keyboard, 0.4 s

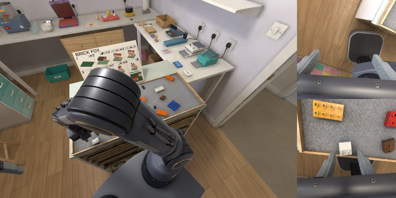R -285 583 214, 0 100 1, 83 0 56, 44. L -452 427 9, 0 100 0, 76 0 65, 110. Base. Head -40 52. Camera 661, 0 79 61, 100 0 0

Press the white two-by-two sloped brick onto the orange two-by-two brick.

R> a1 f1 s2
